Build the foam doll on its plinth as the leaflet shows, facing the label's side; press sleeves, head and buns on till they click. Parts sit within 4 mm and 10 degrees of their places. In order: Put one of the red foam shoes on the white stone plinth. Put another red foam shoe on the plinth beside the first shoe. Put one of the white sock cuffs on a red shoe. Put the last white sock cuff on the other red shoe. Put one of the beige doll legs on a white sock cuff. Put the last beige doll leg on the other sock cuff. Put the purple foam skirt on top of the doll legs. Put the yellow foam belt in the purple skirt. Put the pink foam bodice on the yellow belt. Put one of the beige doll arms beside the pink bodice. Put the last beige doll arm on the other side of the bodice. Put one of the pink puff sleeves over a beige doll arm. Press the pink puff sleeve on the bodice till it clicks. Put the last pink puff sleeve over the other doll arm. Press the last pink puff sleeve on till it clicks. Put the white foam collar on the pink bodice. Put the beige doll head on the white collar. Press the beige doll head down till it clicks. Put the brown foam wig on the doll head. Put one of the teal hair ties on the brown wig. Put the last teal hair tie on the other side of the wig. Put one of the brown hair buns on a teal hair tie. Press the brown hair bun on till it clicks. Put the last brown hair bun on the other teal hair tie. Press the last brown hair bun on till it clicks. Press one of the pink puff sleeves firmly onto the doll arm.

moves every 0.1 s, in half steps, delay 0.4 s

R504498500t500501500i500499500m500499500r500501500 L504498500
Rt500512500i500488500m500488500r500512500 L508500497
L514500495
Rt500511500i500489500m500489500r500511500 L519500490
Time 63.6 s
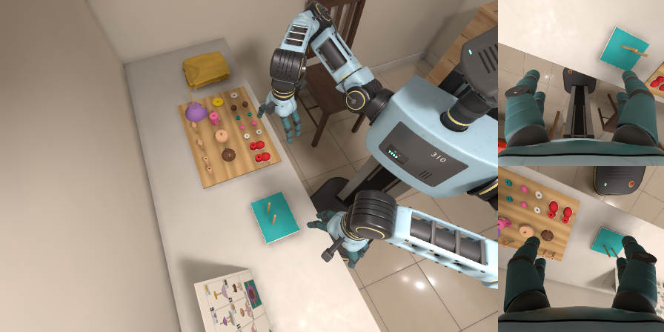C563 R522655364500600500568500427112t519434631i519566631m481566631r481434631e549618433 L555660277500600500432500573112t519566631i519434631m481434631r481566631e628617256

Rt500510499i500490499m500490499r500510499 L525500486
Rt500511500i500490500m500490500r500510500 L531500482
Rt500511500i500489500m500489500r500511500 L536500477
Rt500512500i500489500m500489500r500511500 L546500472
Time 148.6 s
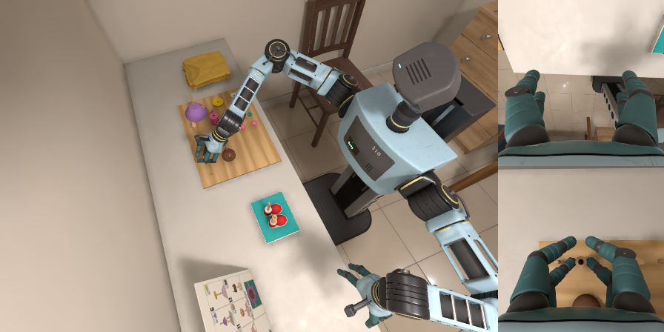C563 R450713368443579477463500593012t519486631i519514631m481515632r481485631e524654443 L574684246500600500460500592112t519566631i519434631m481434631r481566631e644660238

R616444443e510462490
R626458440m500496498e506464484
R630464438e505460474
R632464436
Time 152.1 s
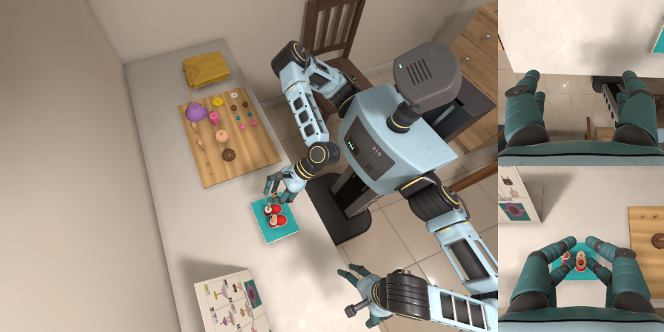C563 R518685316443579477462500592012t519486631i519514631m481514631r481486631e531628402 L574684246500600500460500592112t519566631i519434631m481434631r481566631e644660238

R484512496
R492514498
R498520502
R502524502
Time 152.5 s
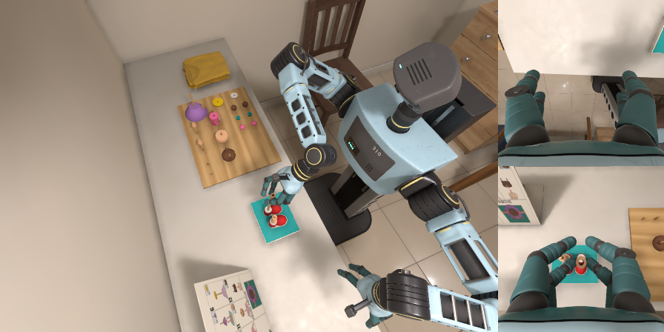C563 R515686315443579477462500593012t519486631i519514631m481514631r481486631e530629401 L574684246500600500460500592112t519566631i519434631m481434631r481566631e644660238

R502532502e498504492
R502540502
R500554504
R502566502m500495498
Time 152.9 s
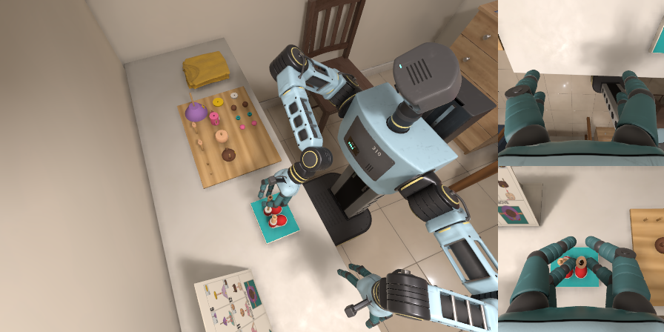C563 R514689314443579477462500592012t519486631i519514631m481514631r481486631e529631400 L574684246500600500460500592112t519566631i519434631m481434631r481566631e644660238

R500570502
R502564502
R502552504r500504499
R502536504
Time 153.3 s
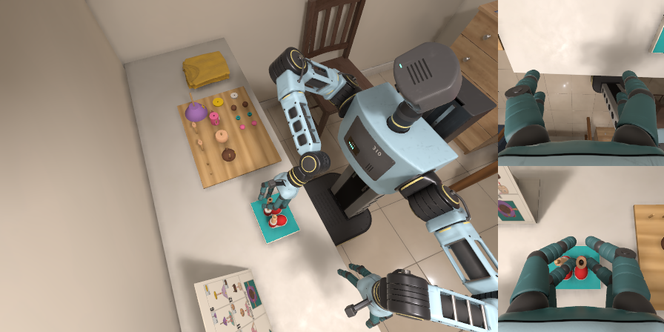C563 R514699314443579477462500593012t519486631i519514631m481514631r481487631e529632399 L574684246500600500460500592112t519566631i519434631m481434631r481566631e644660238

hold
R502510502r500504499
hold
Rm500494498
